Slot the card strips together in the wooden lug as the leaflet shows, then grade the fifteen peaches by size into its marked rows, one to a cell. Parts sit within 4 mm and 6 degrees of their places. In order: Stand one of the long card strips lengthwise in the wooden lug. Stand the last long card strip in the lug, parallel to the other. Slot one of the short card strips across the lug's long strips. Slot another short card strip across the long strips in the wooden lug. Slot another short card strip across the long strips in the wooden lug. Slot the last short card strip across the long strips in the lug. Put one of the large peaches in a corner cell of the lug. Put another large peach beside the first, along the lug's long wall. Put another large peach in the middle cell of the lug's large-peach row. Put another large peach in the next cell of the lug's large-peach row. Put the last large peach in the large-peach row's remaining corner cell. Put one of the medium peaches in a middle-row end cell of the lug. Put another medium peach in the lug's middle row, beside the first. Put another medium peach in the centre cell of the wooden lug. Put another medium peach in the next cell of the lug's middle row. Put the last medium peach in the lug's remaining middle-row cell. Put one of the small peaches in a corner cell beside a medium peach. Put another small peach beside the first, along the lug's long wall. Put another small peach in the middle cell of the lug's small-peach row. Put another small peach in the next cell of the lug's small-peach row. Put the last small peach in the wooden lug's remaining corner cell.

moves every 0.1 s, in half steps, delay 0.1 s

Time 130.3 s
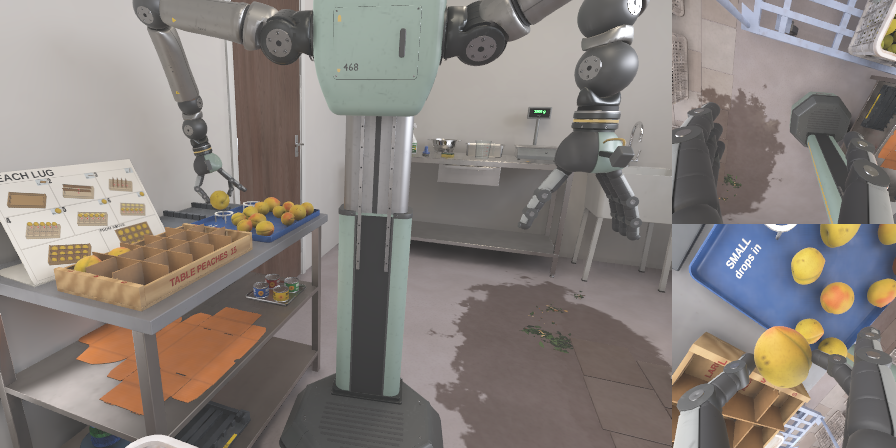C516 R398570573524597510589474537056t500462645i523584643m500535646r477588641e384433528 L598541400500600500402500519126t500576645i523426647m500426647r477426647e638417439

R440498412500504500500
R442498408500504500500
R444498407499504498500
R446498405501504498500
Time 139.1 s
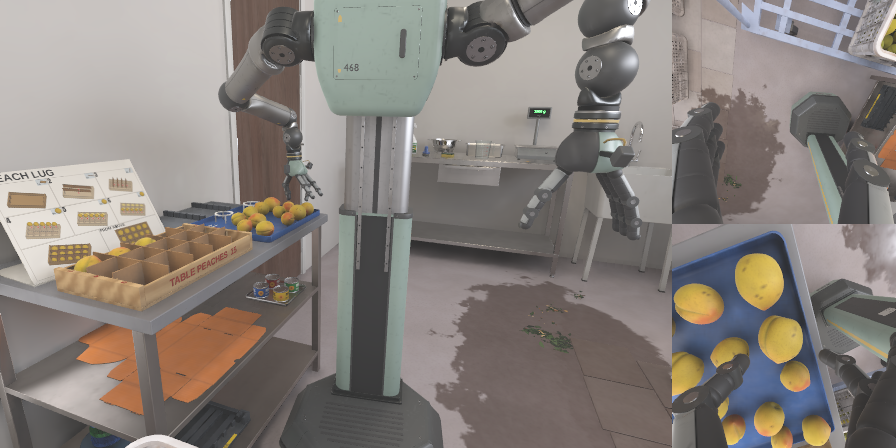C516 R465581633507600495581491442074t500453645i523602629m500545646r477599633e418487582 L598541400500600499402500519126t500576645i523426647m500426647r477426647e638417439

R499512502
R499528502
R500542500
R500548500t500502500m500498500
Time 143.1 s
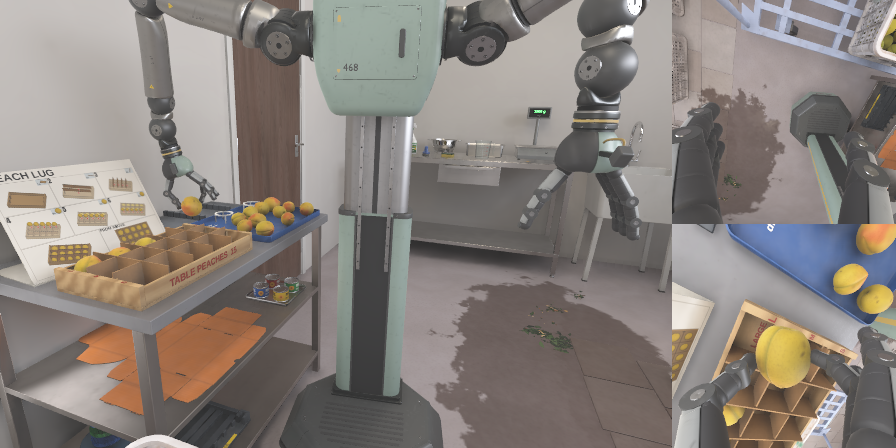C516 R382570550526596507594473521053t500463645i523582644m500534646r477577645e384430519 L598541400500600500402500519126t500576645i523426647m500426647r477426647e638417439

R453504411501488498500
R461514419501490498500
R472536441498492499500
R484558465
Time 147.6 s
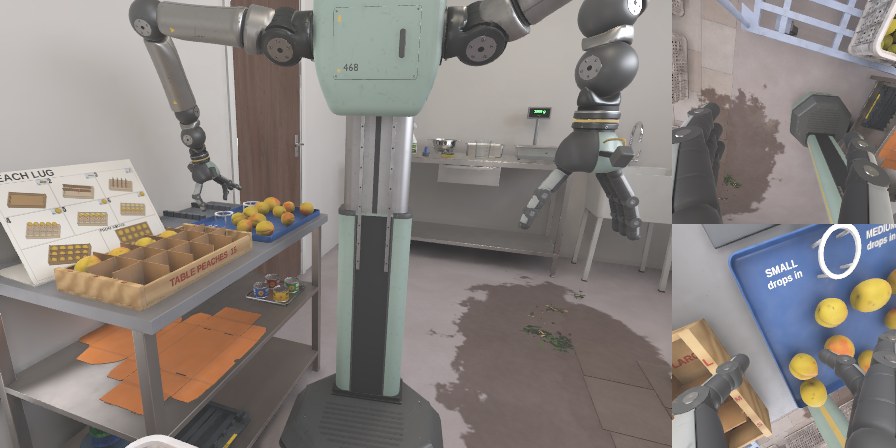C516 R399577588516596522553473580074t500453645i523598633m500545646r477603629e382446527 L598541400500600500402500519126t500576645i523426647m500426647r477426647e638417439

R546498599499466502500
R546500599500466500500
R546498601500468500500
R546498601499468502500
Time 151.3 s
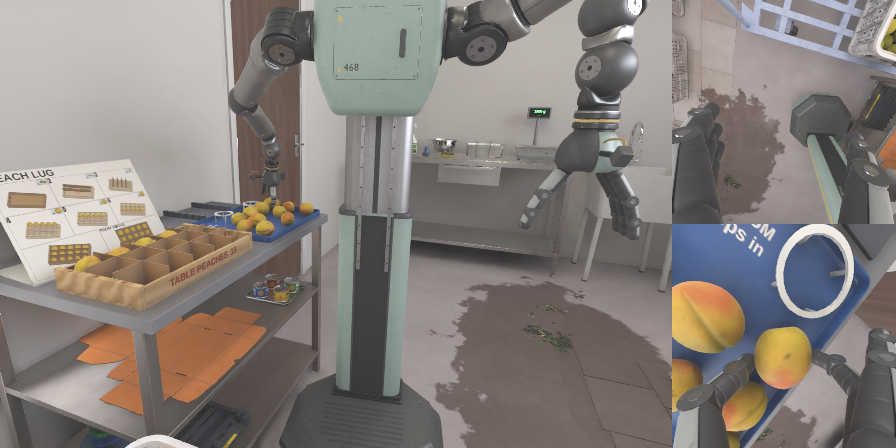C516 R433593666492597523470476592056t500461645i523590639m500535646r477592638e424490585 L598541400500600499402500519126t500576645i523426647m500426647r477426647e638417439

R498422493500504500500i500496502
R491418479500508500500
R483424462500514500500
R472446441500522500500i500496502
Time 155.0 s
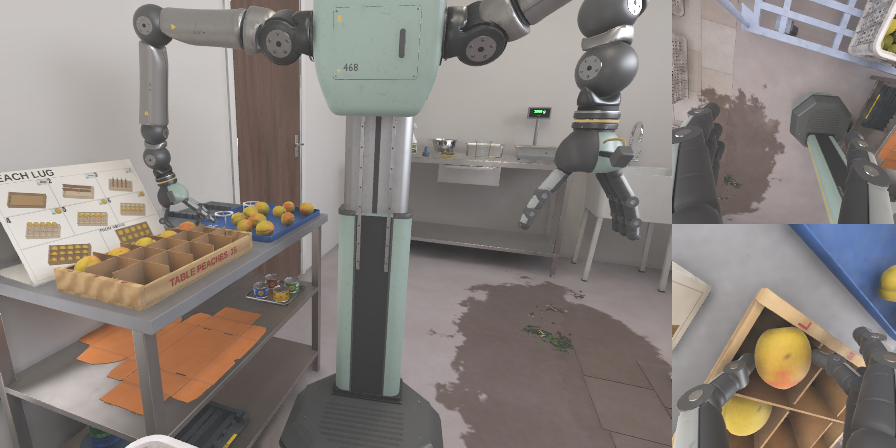C516 R382591551527596509591472530056t500461645i523578644m500535646r477586642e382447529 L598541400500600500402500519126t500576645i523426647m500426647r477426647e638417439

Rt500499500m500501500
hold
Rt500499500
Rt500498500m500502500
Rt500497500i500503499m500503500
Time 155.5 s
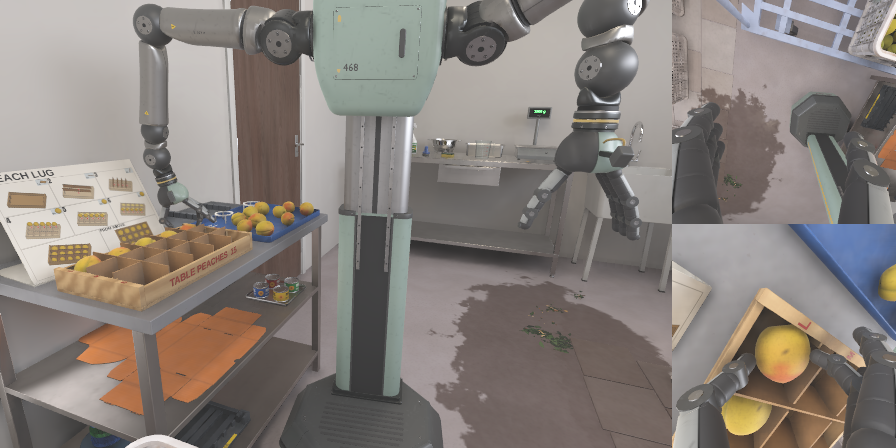C516 R382590551526596509591472530058t500460645i523578644m500536646r477587641e382447529 L598541400500600500402500519126t500576645i523426647m500426647r477426647e638417439

hold
R501496502t500497500
R498484499m500502500
R496466499i500502499m500503500r500501499
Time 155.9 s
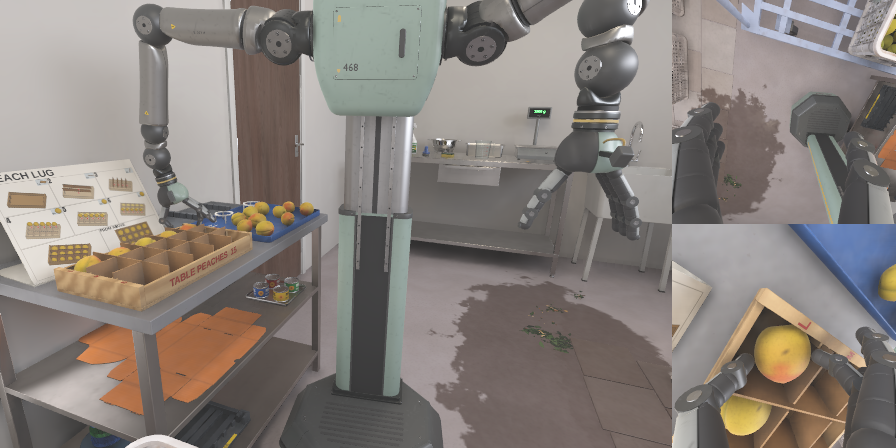C516 R382590551526596509591472530062t500458645i523581644m500538646r477587641e382446529 L598541400500600500402500519126t500576645i523426647m500426647r477426647e638417439

R496446499t500498500i500508495m500504500r500507496
R502436501500498500500t500499500i500515491r500511492
R514450504500492500500i500516490r500512491
R523470508500484500500i500513492r500509493
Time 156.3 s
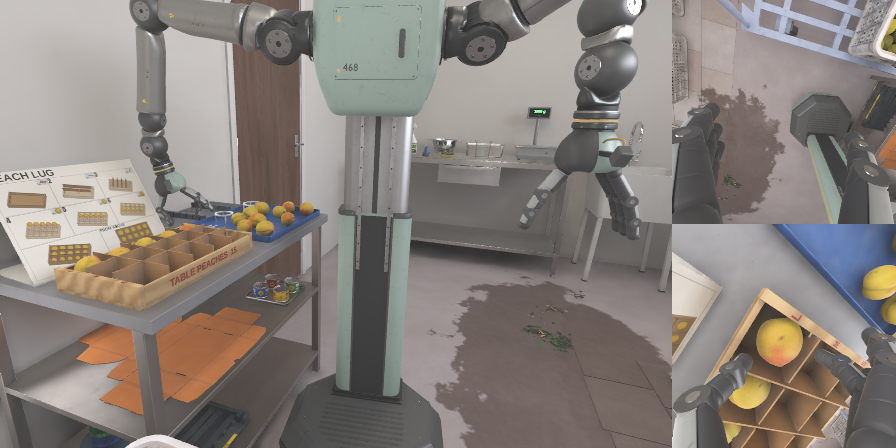C516 R382579551526596510591472532067t500456645i523591638m500541646r477594636e383435524 L598541400500600500402500519126t500576645i523426647m500426647r477426647e638417439

R532488513501474498500i500508494r500506495
R540498515501468498500i500505496
R542500515500464500500r500502498
R543498518500464500500
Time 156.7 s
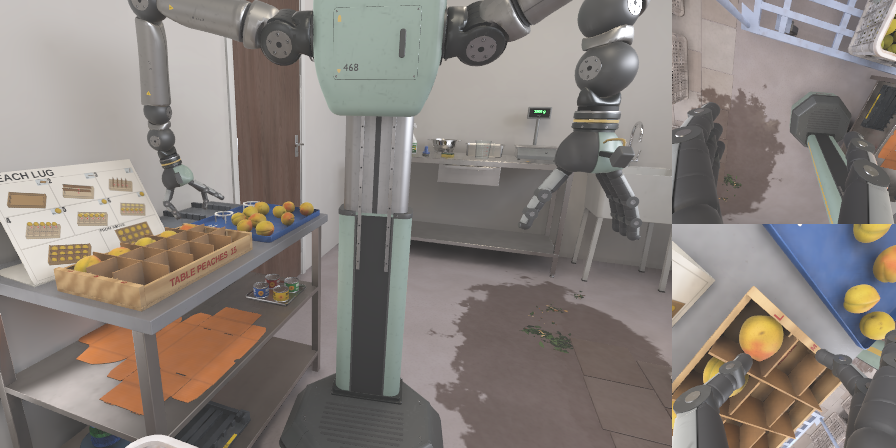C516 R389577553524596515582471550068t500456645i523602630m500542646r477601630e383433521 L598541400500600500402500519126t500576645i523426647m500426647r477426647e638417439

R545498516500464500500r500501499
R547500517502464501500
R545500516502464501500
R545500516501464498500
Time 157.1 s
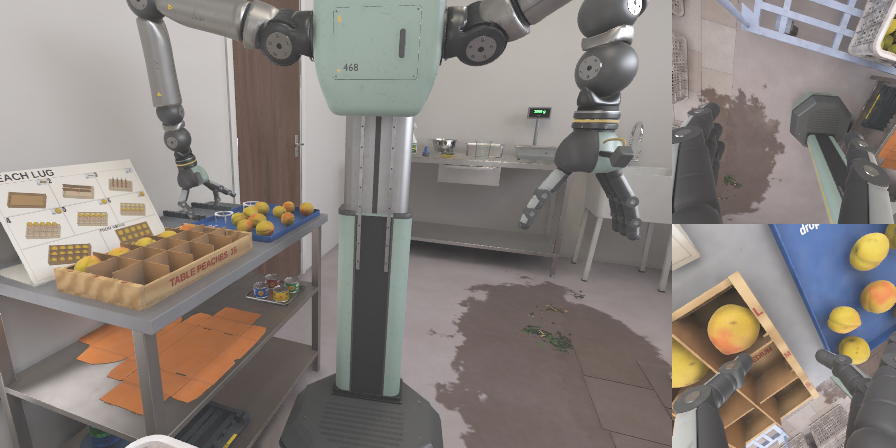C516 R397576556519596521567471568068t500456645i523602629m500542646r477602629e383433520 L598541400500600500402500519126t500576645i523426647m500426647r477426647e638417439

R545500516501464498500
R545500516500466500500
R545500516502466501500
R543498516502464501500
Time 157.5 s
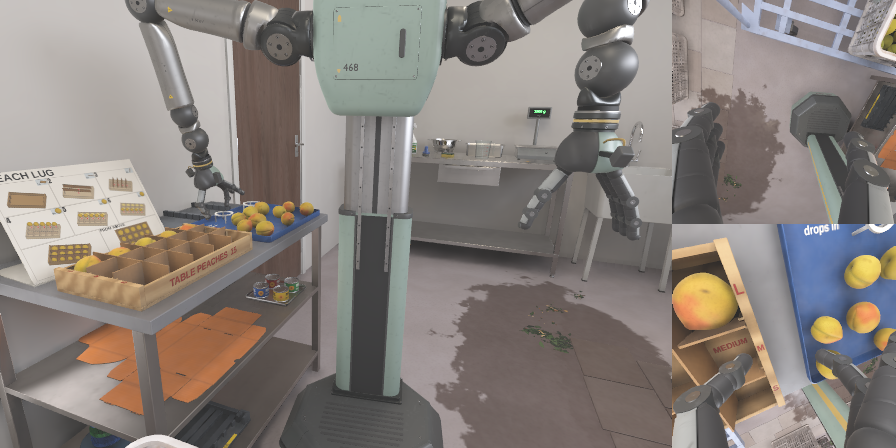C516 R408577560513596526543471585068t500456645i523602629m500542646r477602629e383436520 L598541400500600500402500519126t500576645i523426647m500426647r477426647e638417439

R545498516500464500500
R545500518500464500500
R545500518500464500500
R547500519500466500500
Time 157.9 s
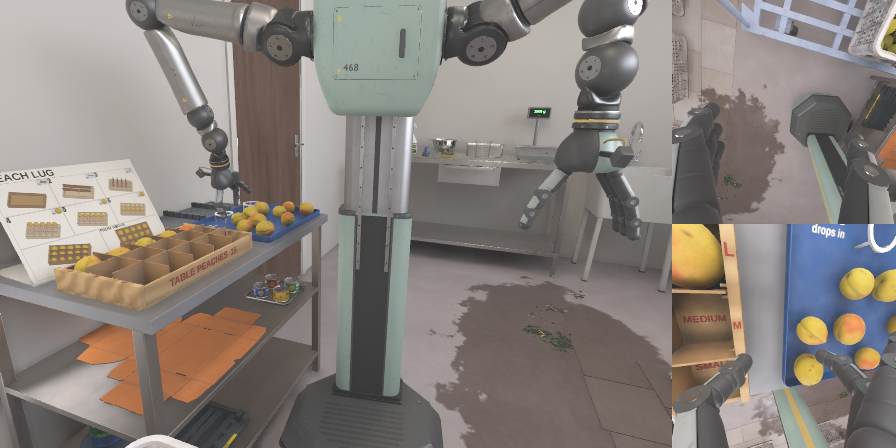C516 R417577563505595529518470594068t500456645i523602629m500542646r477602629e382441523 L598541400500600500402500519126t500576645i523426647m500426647r477426647e638417439

R545500518502464501500
R545502518502464501500
R545502516500466500500
R545500516500464500500
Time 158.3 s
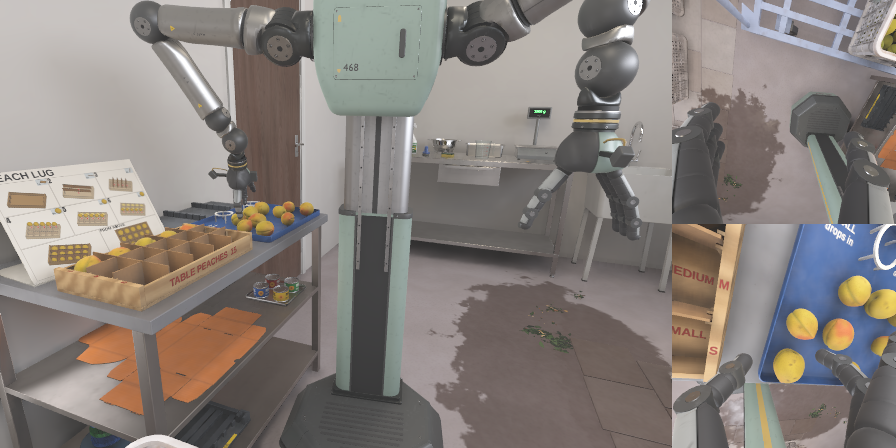C516 R427577567496595530491470595068t500456645i523602629m500542646r477602629e382449529 L598541400500600500402500519126t500576645i523426647m500426647r477426647e638417439

R545500518500464500500
R545500518500464500500
R545500518500464500500
R542502515500466500500
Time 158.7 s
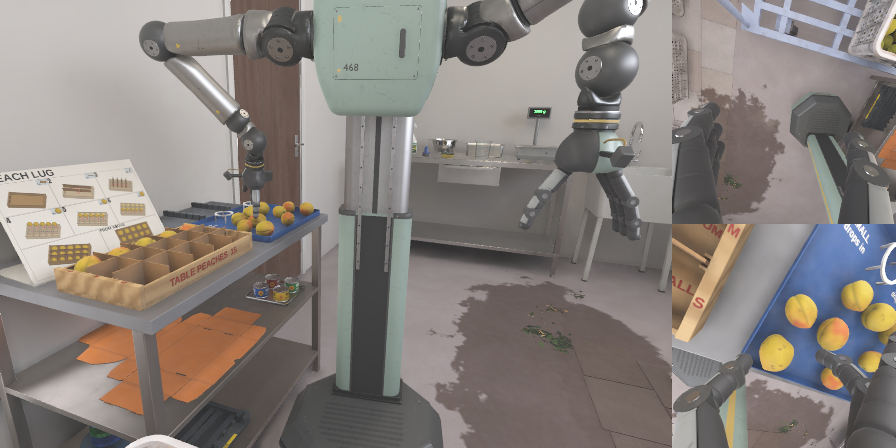C516 R436577570490595529469469590068t500456645i523602629m500542646r477602629e383457535 L598541400500600500402500519126t500576645i523426647m500426647r477426647e638417439

R533508515500472500500
R526516513500478500500
R514528508500486500500
R505532503
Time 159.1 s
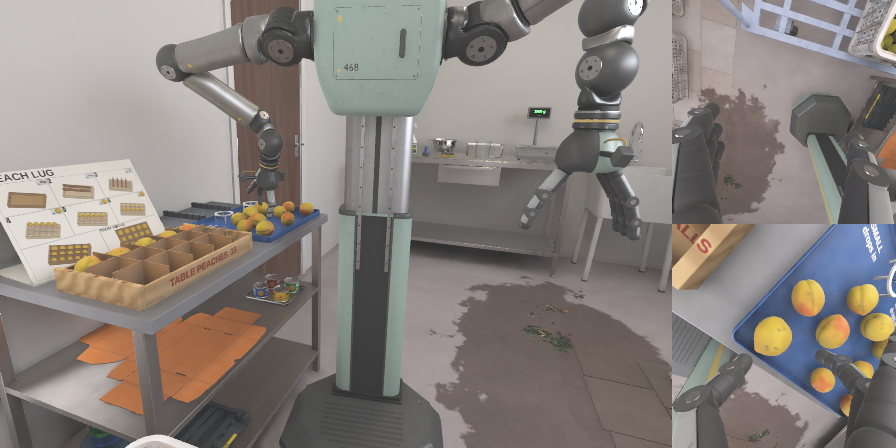C516 R444579573484595527449469581068t500456645i523602629m500542646r477602629e388470549 L598541400500600500402500519126t500576645i523426647m500426647r477426647e638417439

R500522500499498502500
hold
hold
hold
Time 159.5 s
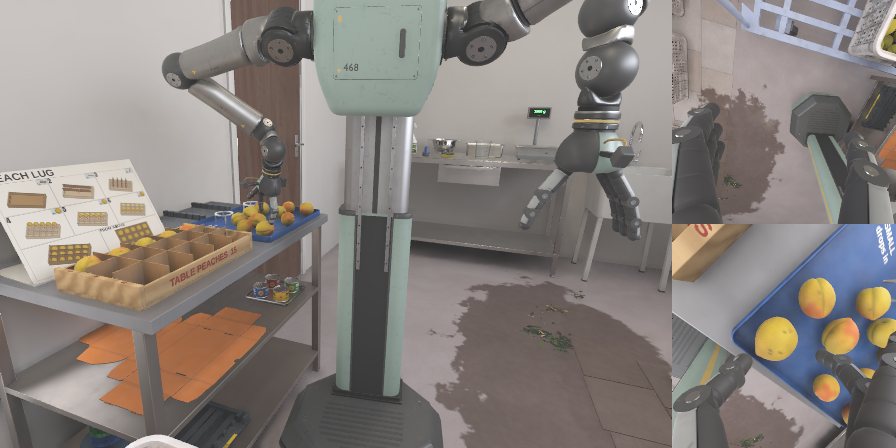C516 R443583573483595526448468580068t500456645i523602629m500542646r477602629e389472550 L598541400500600500402500519126t500576645i523426647m500426647r477426647e638417439

hold
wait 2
R501502502
hold
hold
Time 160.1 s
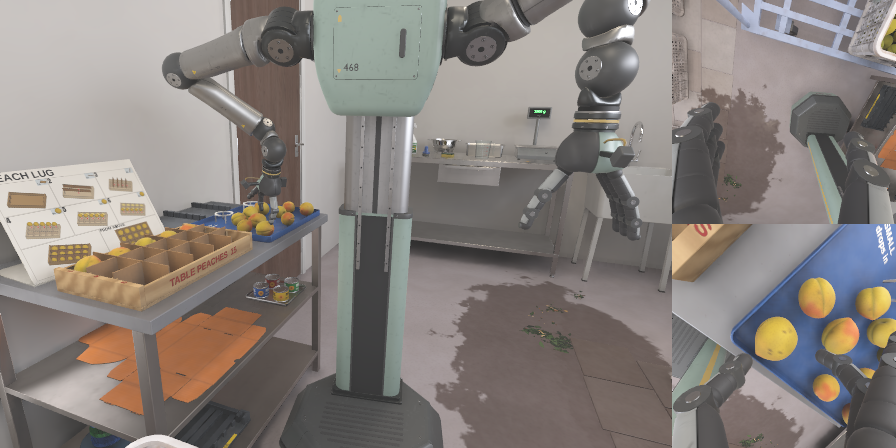C516 R444583573483595526448468580068t500456645i523602629m500542646r477602629e389472550 L598541400500600500402500519126t500576645i523426647m500426647r477426647e638417439

hold
L499496502
Re501490502 L499490502e498490499
Re503484503 L501480502e499480498
Re503482503 L501472502e499472498
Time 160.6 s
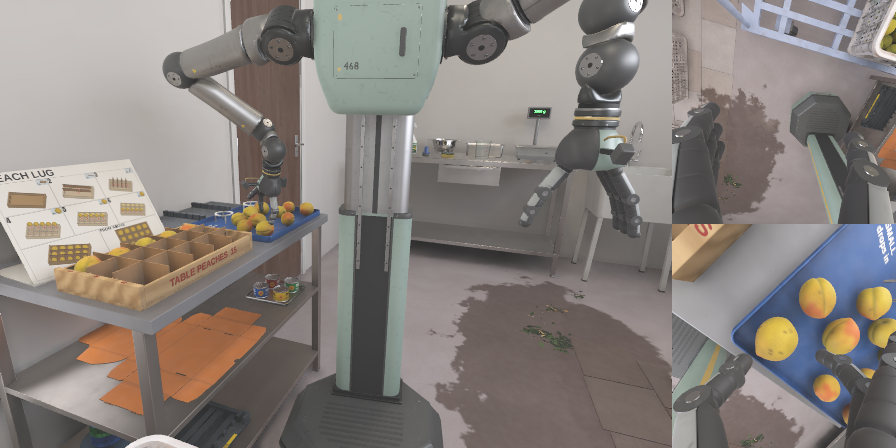C516 R444583573483595526448469580068t500456645i523602629m500542646r477602629e389472550 L598540400500600500402500519126t500576645i523426647m500426647r477426647e638416439

R499502502e503482503 L501468502e498470499
Re505482503 L501466502e498468499
Re505484503 L499470502e500472500
R502498501e504486501 L499476502e499478498
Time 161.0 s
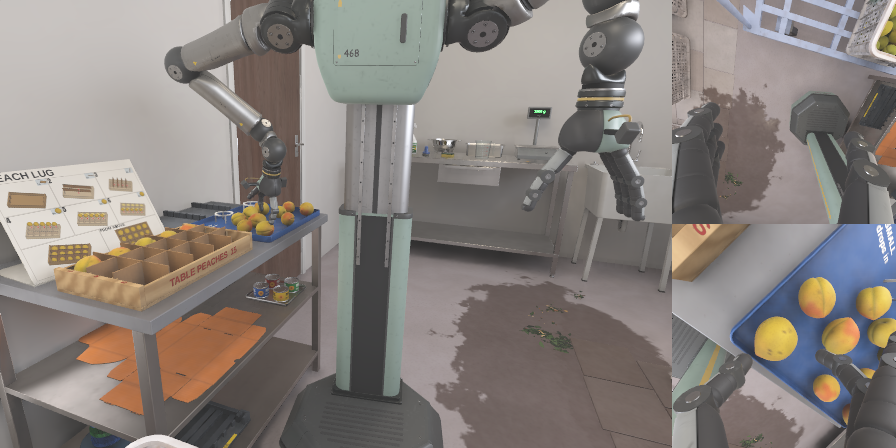C516 R443584573483595526448469580068t500456645i523602629m500542646r477602629e390467551 L598532400500600499402500519126t500576645i523426647m500426647r477426647e638408439

Re502490501 L502484501e500486500
hold
hold
hold
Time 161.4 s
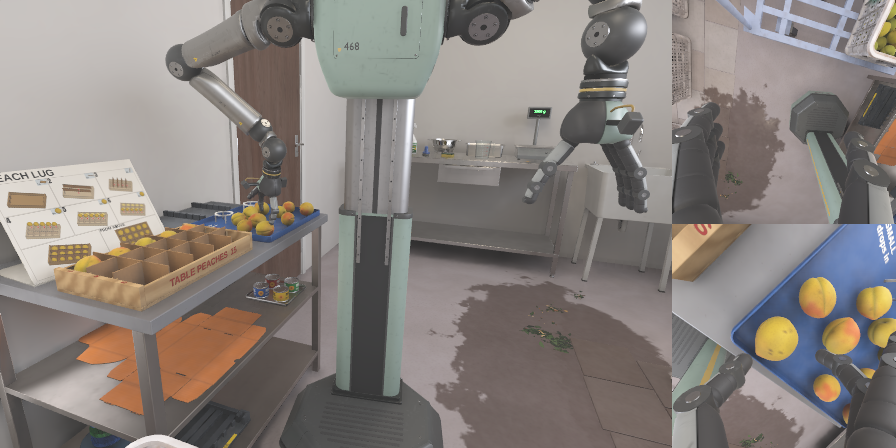C516 R444584573483595526448469580068t500456645i523602629m500542646r477602629e391466552 L598530400500600500402500519126t500576645i523426647m500426647r477426647e638406438

hold
hold
R499500502498506499500
R498500501498512499500
R498498501498518499500
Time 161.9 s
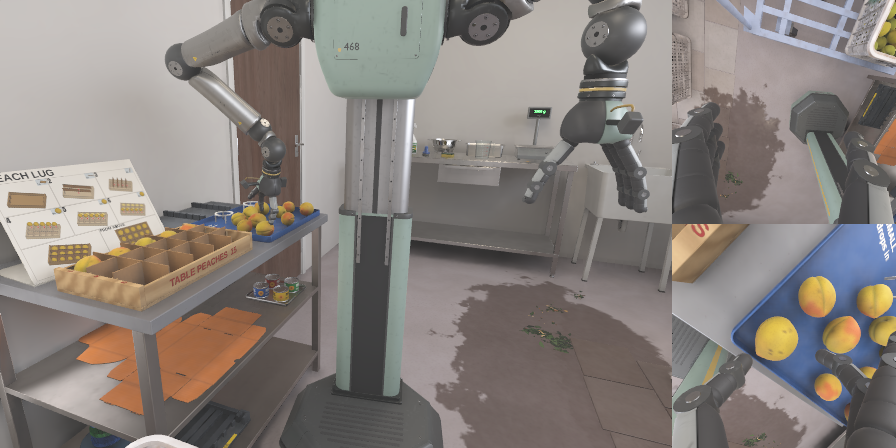C516 R444584573484595526451469581068t500456645i523602629m500542646r477602629e391466551 L598530400500600500402500519126t500576645i523426647m500426647r477426647e638406439

R498498501498524499500
R498498501498526499500
R499500502498526499500
R498500501498526499500
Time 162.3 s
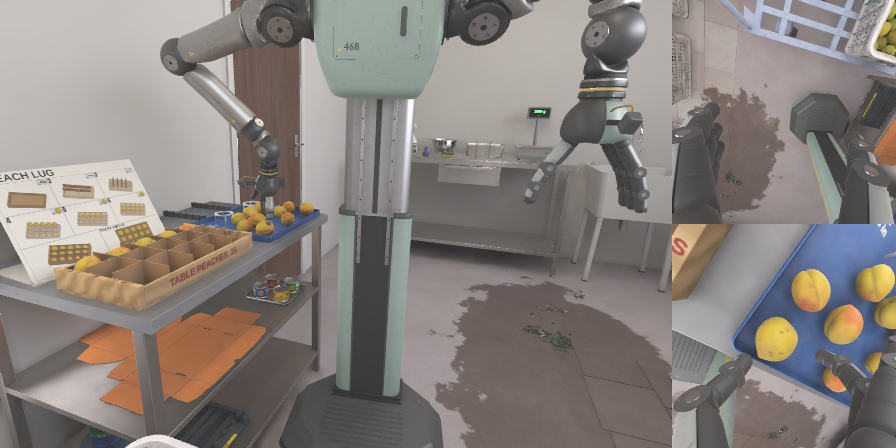C516 R443583573489596527468471590068t500456645i523602629m500542646r477602629e388462548 L598530400500600500402500519126t500576645i523426647m500426647r477426647e638406439

R498498501498526499500
R498498501498526499500
R498498501498526499500
R498500501498526499500
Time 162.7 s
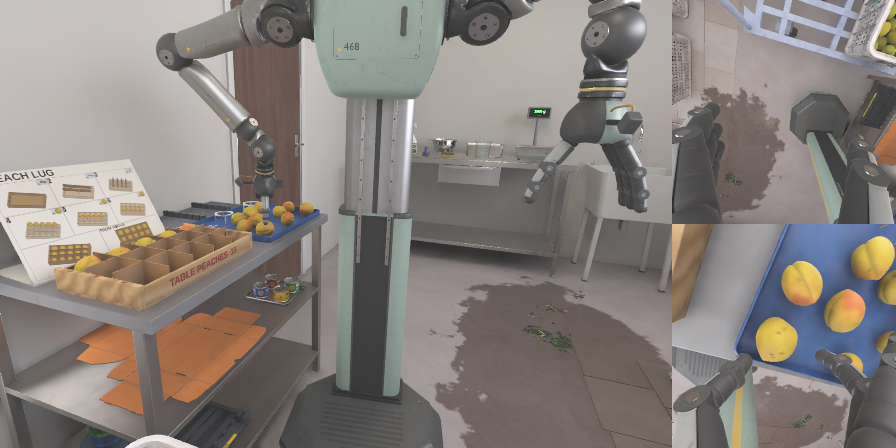C516 R443583573495596527487472595068t500456645i523602629m500542646r477602629e387460546 L598530400500600500402500519126t500576645i523426647m500426647r477426647e638406439

R498500501498526499500
R498498501498526499500
R499498502498524499500
R499498502496524499500
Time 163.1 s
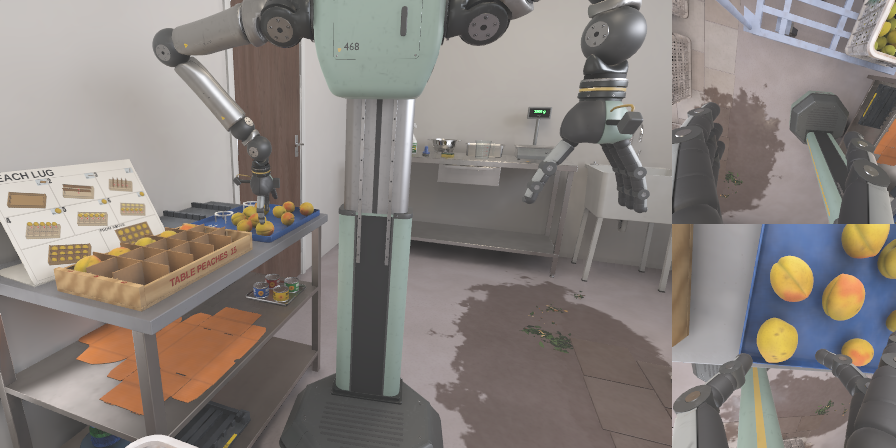C516 R442583572501596527506473596068t500456645i523602629m500542646r477602629e386457544 L598530400500600500402500519126t500576645i523426647m500426647r477426647e638406439

R498498501496526499500
R497500503498526499500
R498500501498526499500
R498502501498524499500
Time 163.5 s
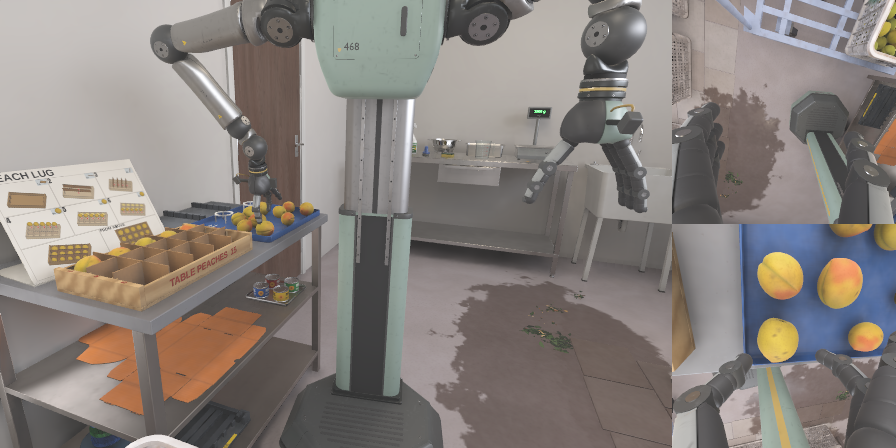C516 R442583572507597524525475594068t500456645i523602629m500542646r477602629e385455543 L598530400500600500402500519126t500576645i523426647m500426647r477426647e638406439

R498508501498520499500
R499528502498512499500
R501544502
R503532503500502500500
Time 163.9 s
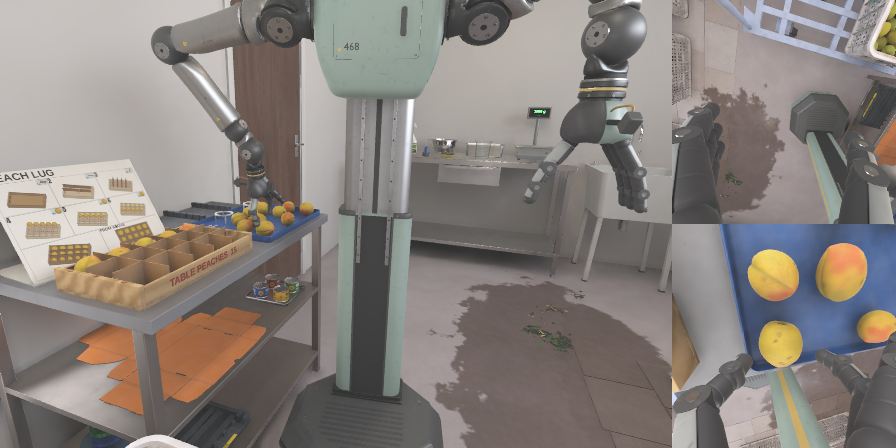C516 R441589573509597522534476591068t500456645i523602629m500542646r477602629e386459545 L598530400500600500402500519126t500576645i523426647m500426647r477426647e638406439

R501510502e501512496
Re497506487
hold
Re497502489
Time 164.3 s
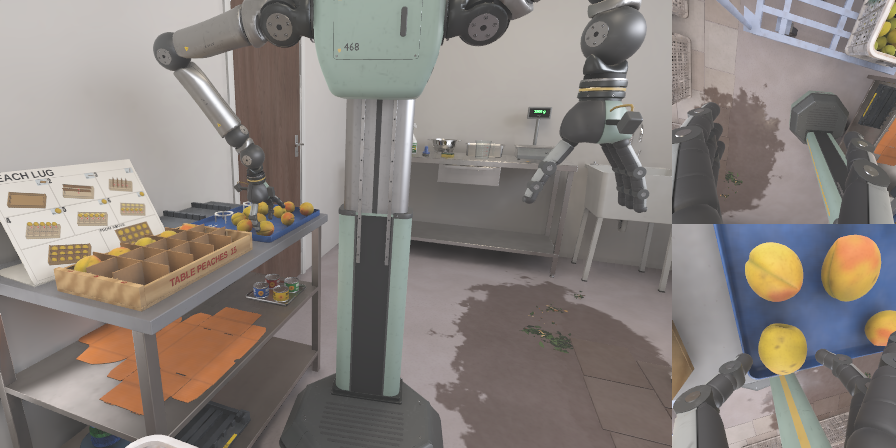C516 R441590572509597522535476591068t500456645i523602629m500542646r477602629e386460544 L598530400500600500402500519126t500576645i523426647m500426647r477426647e638406439

R501500504
Re497506487 L501498504
hold
Re497502489
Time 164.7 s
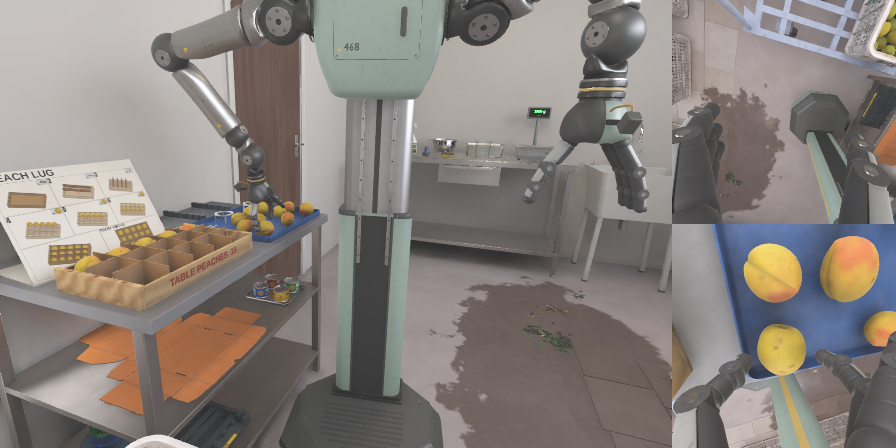C516 R441591572509597522535476591068t500456645i523602629m500542646r477602629e386461541 L598530400500600500402500519126t500576645i523426647m500426647r477426647e638406439

hold
Re499508487
hold
R502504501t500502500m500498500e497506487
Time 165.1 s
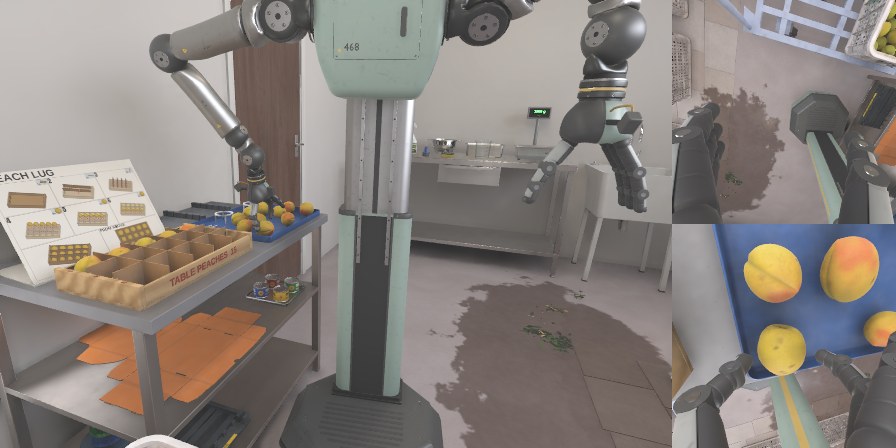C516 R441591572509597522534476591068t500456645i523602629m500542646r477602629e386462539 L598530400500600500402500519126t500576645i523426647m500426647r477426647e638406439

R504516509t500506500m500494500e503522488
R502530507t500509500m500491500e507530496
R502522507t500511500m500489500
Rt500505500m500497500
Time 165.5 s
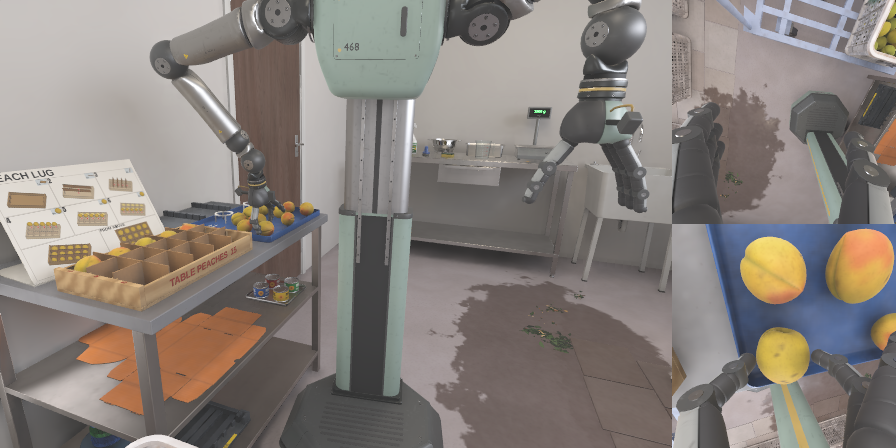C516 R442595574509597522534476591055t500462645i523602629m500535646r477602629e386467538 L598530400500600500402500519126t500576645i523426647m500426647r477426647e638406439

Rm500494499r500499501
Rt500507498i500496503m500486497r500494505
Rt500511497i500493506m500480495
Rm500481496r500494505
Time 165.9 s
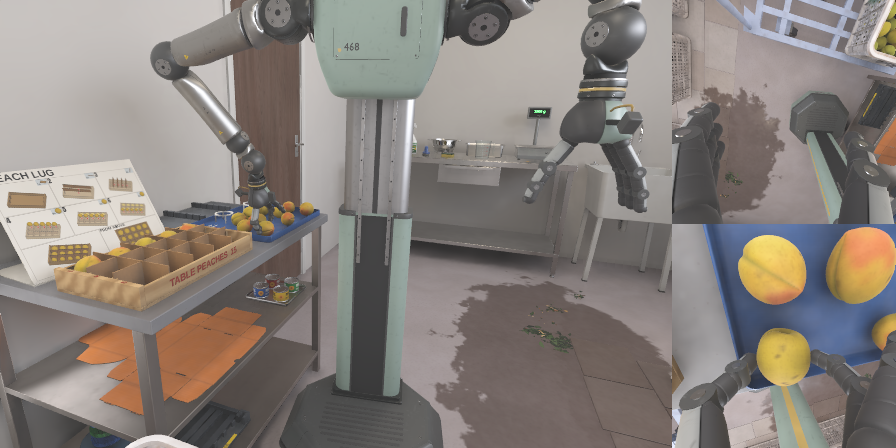C516 R442595574509597522534476591052t500463645i523599632m500534646r477598633e387467538 L598530400500600500402500519126t500576645i523426647m500426647r477426647e638406439

R499502502t500514498i500494505m500480496r500494505
R499498502t500514498i500494505m500480496r500493505
R502482501i500494505r500493505
R502462501r500493504
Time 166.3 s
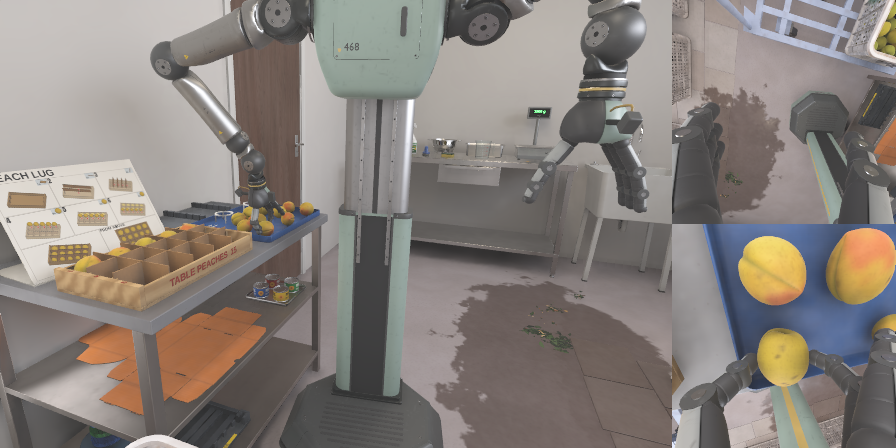C516 R442594573509597522534476591050t500465645i523593637m500532646r477592638e386467538 L598530400500600500402500519126t500576645i523426647m500426647r477426647e638406439

R498438501500502500500i500497502r500493504
R491422496
R477420486500504500500r500494503
R459430475500508500500
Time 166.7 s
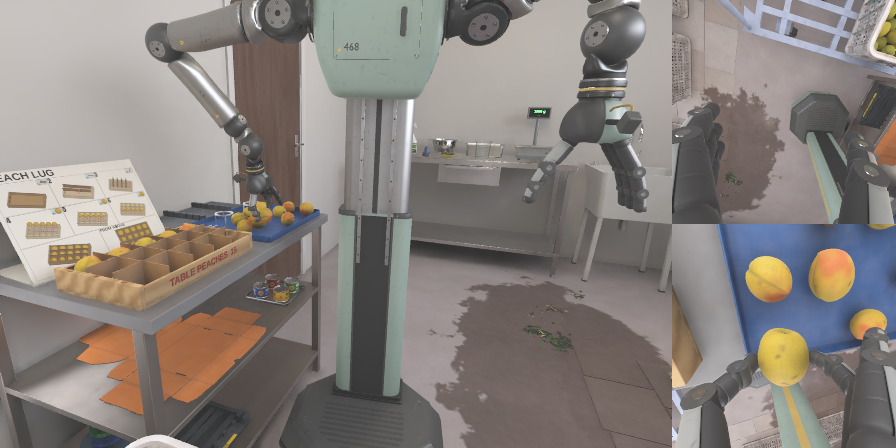C516 R439578572509597522536476590049t500465645i523587641m500532646r477584642e383450538 L598530400500600500402500519126t500576645i523426647m500426647r477426647e638406439

R438452461500514500500r500495502
R423472449500516500500r500496502
R420488444501516498500
R417496439501518498500
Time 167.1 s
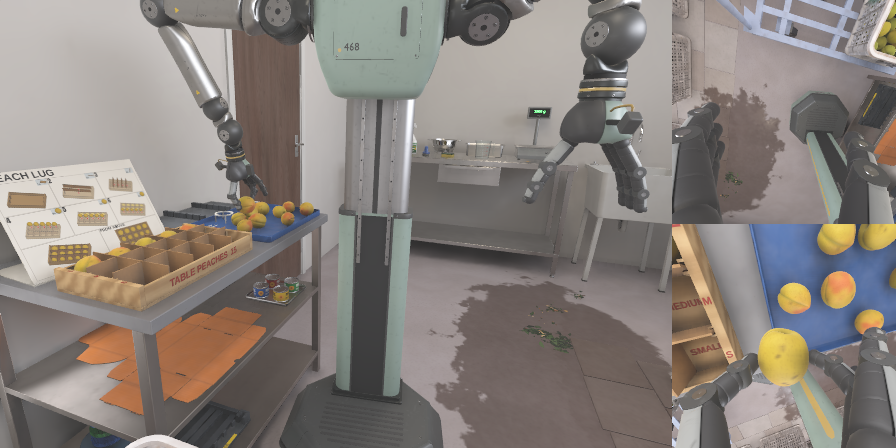C516 R423571561512597522546475585049t500465645i523587641m500532646r477579645e384431538 L598530400500600500402500519126t500576645i523426647m500426647r477426647e638406439

R422500434501518498500
R426500429500518500500
R434500423502520501500e502490507
R439500418502518499500e500504506
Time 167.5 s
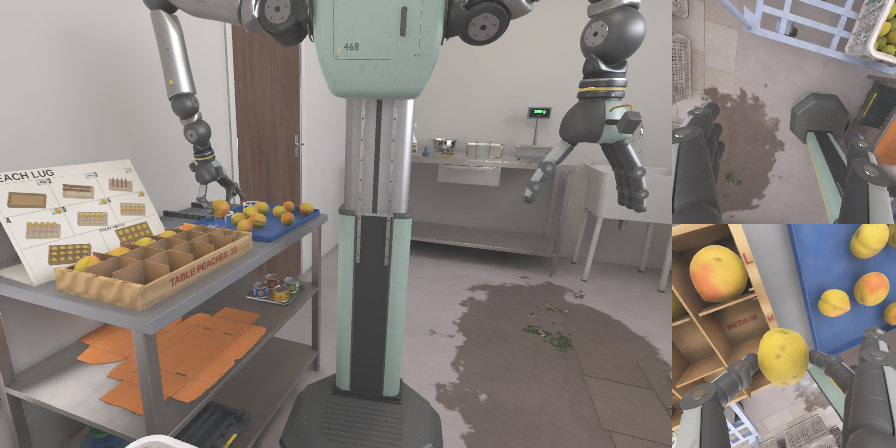C516 R407571545516597520558474578049t500465645i523587641m500532646r477578645e385426538 L598530400500600500402500519126t500576645i523426647m500426647r477426647e638406439

R444498413501518498500
R453498411500518500500
R456500408500518500500
R459500406500518500500
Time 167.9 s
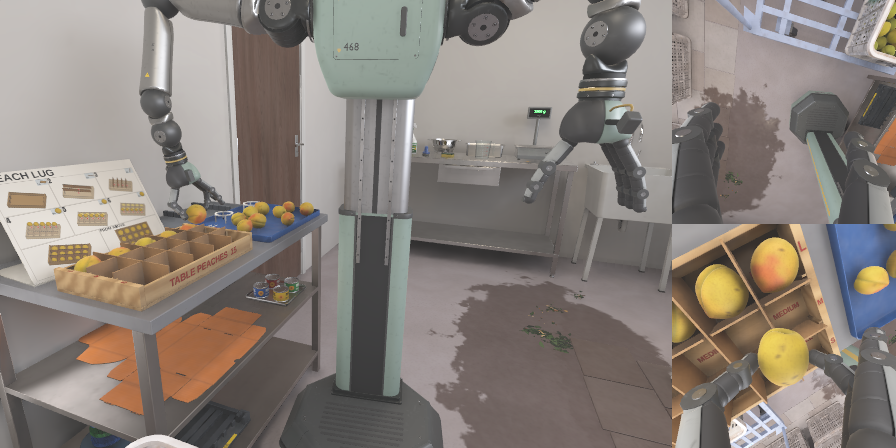C516 R395571525520596518568473569049t500465645i523587641m500532646r477578645e384430538 L598530400500600500402500519126t500576645i523426647m500426647r477426647e638406439

R461500405500516500500
R462498407500516500500
R461498405502518501500
R461500405502518501500
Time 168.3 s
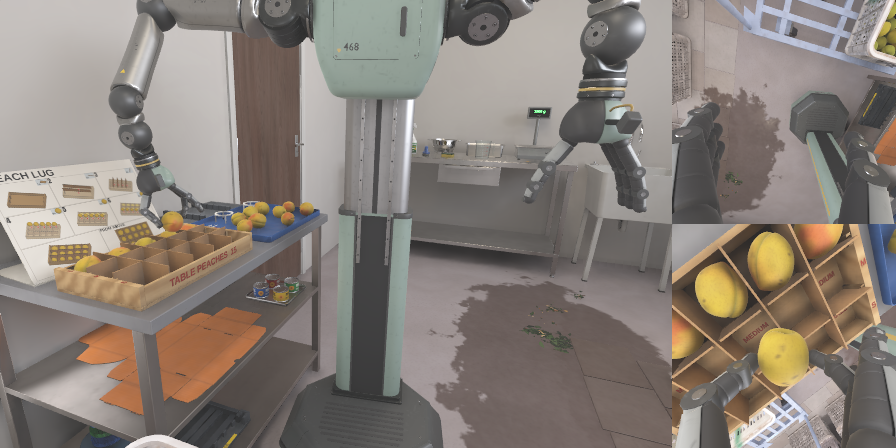C516 R386571504522596516576472559049t500465645i523587641m500532646r477578645e382440534 L598530400500600500402500519126t500576645i523426647m500426647r477426647e638406439

R461500405501518498500
R462498407500516500500
R462498407500516500500
R464500410500518500500e504564439
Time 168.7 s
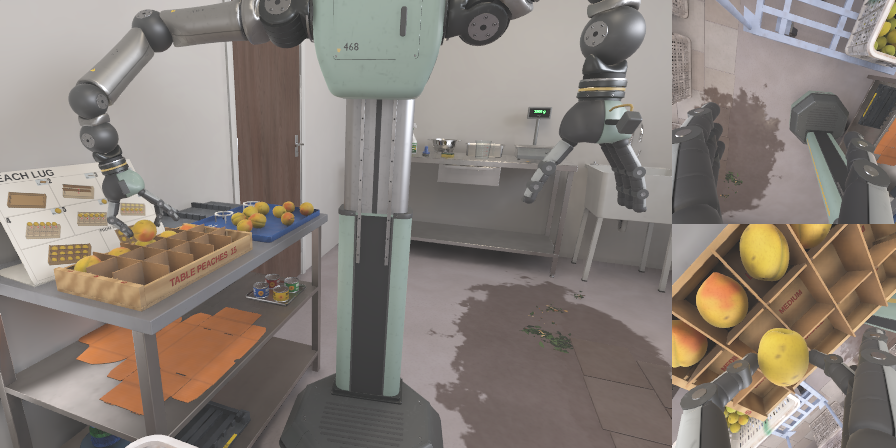C516 R377571482526596514583471548049t500465645i523587641m500532646r477578645e382454525 L598530400500600500402500519126t500576645i523426647m500426647r477426647e638406439

R466498417500516500500
R474496433502512501500
R486498465
R498498491
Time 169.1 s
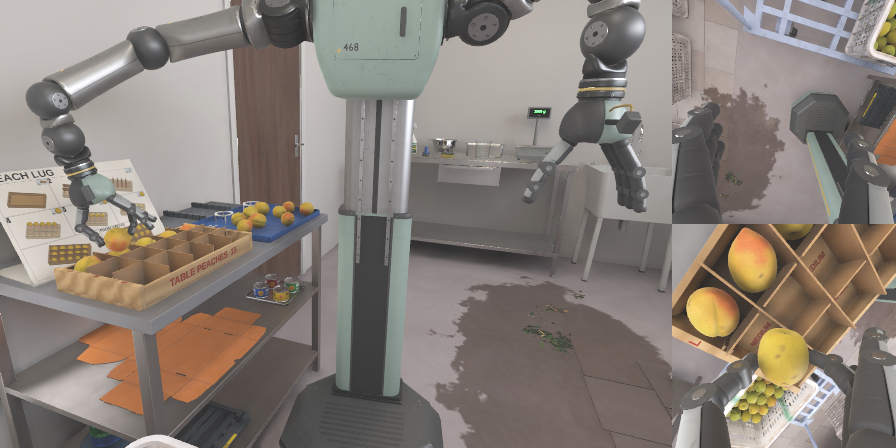C516 R371571468528595512587470540049t500465645i523587641m500532646r477578645e383463513 L598530400500600500402500519126t500576645i523426647m500426647r477426647e638406439

hold
hold
hold
hold
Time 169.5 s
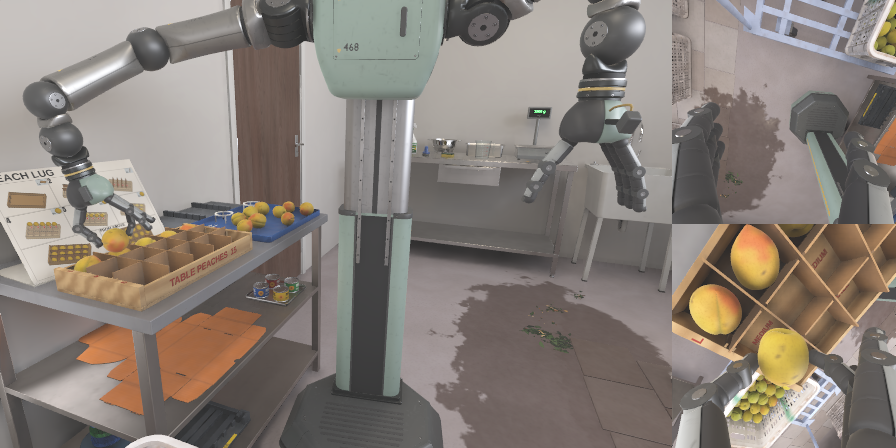C516 R371571468527595512587470540049t500465645i523587641m500532646r477578645e383463513 L598530400500600499402500519126t500576645i523426647m500426647r477426647e639406439

hold
R504496501
hold
hold
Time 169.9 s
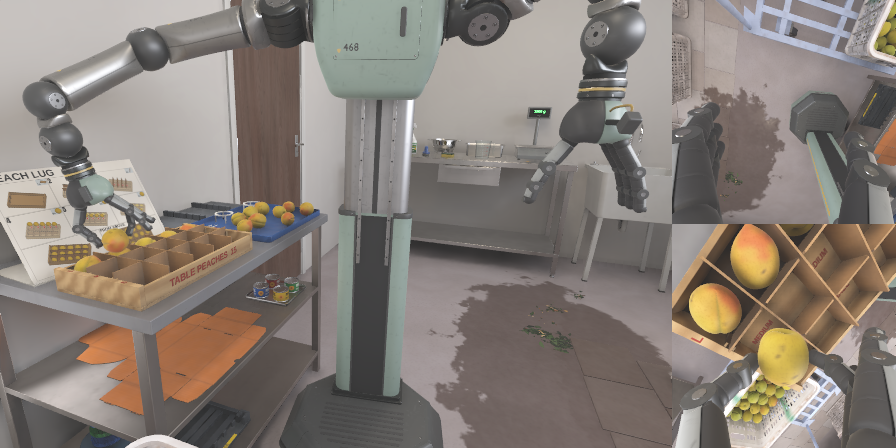C516 R371571468527595512587470540049t500465645i523587641m500532646r477578645e383463513 L598530400500600500402500519126t500576645i523426647m500426647r477426647e638406439

hold
R502498501
R500506494499502502500
R497512489
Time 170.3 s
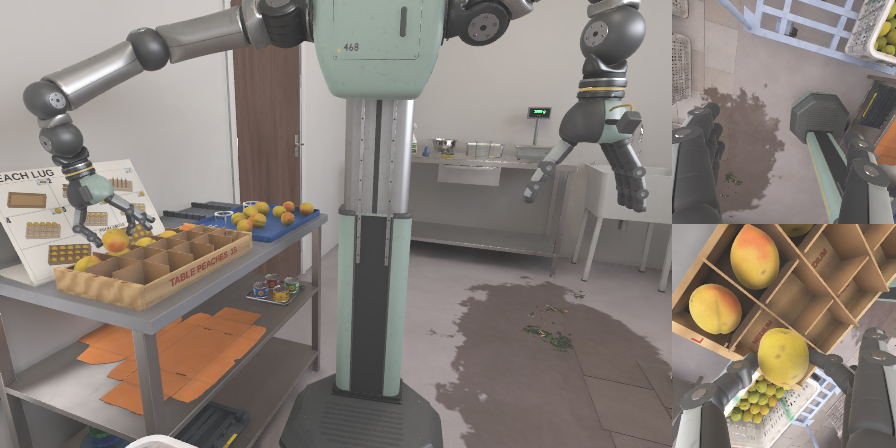C516 R371572467527596512587471540049t500465645i523587641m500532646r477578645e383464513 L598530400500600500402500519126t500576645i523426647m500426647r477426647e638406439

R498508491500502500500
hold
hold
hold
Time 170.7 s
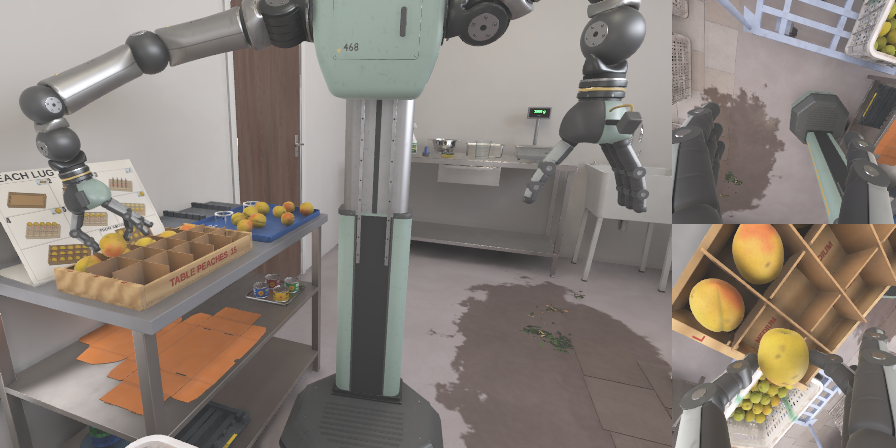C516 R371573466527596512587470539049t500465645i523587641m500532646r477578645e384466511 L598530400500600500402500519126t500576645i523426647m500426647r477426647e638406439

hold
R504508501
R506522500
R508540500
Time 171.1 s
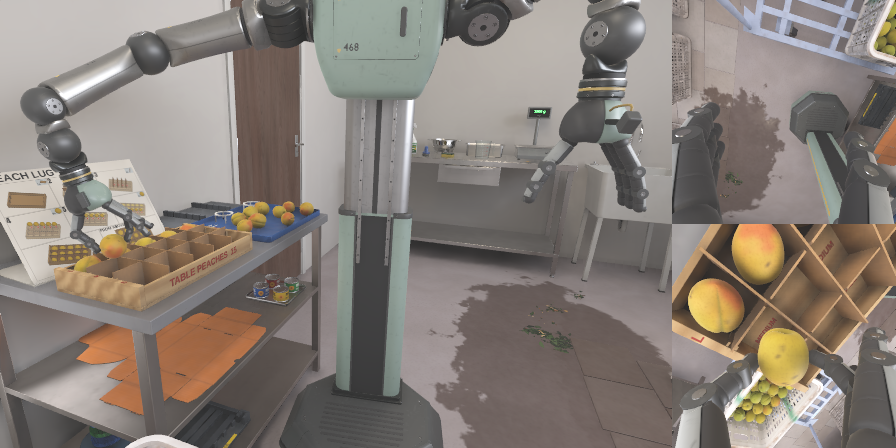C516 R371576466527596512587470539049t500465645i523587641m500532646r477578645e385467510 L598530400500600500402500519126t500576645i523426647m500426647r477426647e638406439

R506550500
R508550502499500502500
R511544505
R511532507
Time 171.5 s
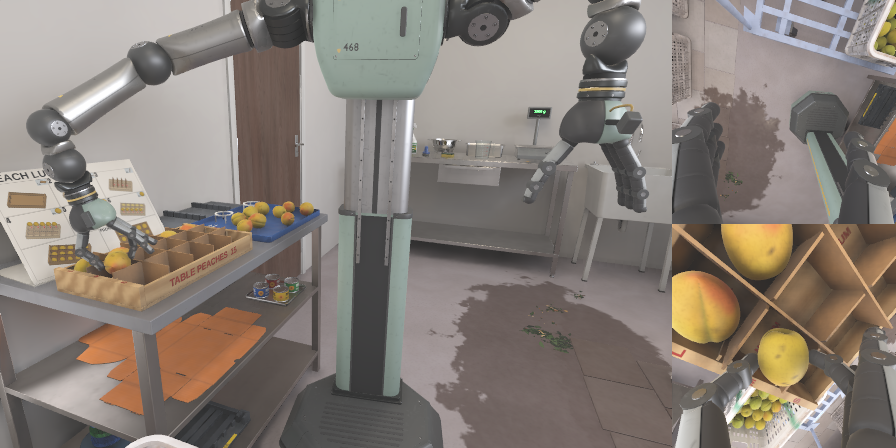C516 R373587466527596512587471539049t500465645i523587641m500532646r477578645e387474506 L598530400500600500402500519126t500576645i523426647m500426647r477426647e638406439

R509520506
R505508503
hold
hold
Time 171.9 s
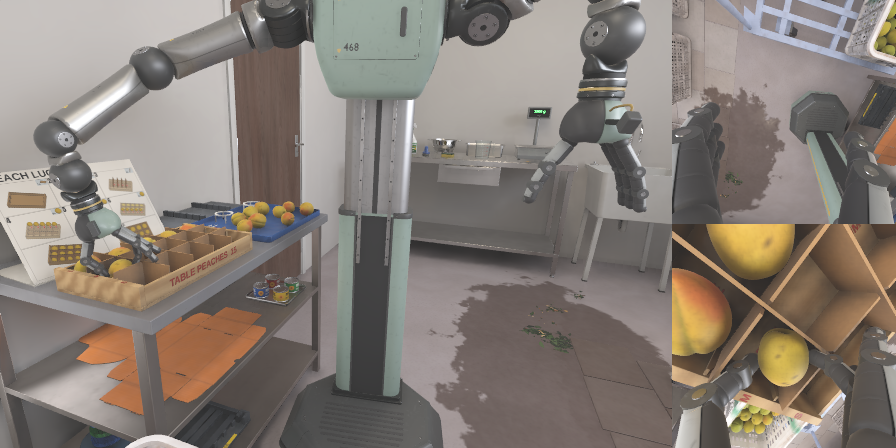C516 R374590466527596512587471539049t500465645i523587641m500532646r477578645e388475506 L598530400500600500402500519126t500576645i523426647m500426647r477426647e638406439

hold
R501498502t500506499i500501499m500490498
Rt500499500i500501500m500499500
Rm500501500
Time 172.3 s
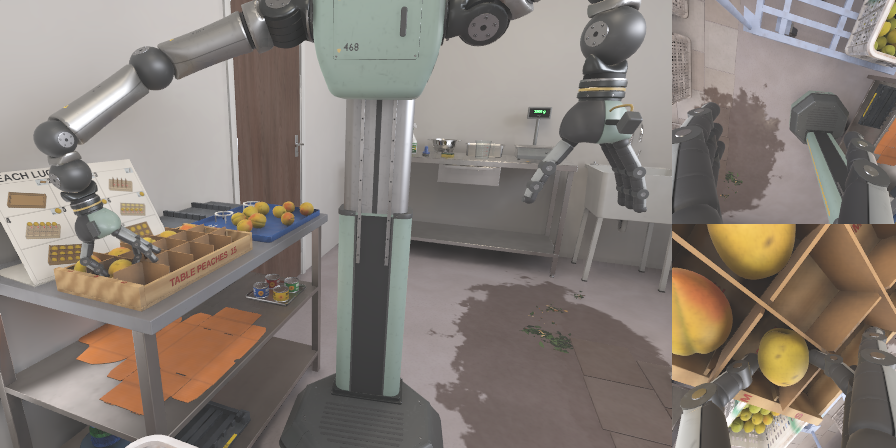C516 R374590466526596512588471539050t500465645i523586642m500532646r477578645e388475506 L598530400500600500402500519126t500576645i523426647m500426647r477426647e638406439

Ri500501499
Rt500499500m500501500
Ri500499501m500502500
R499490502i500498502
R496474499i500498501
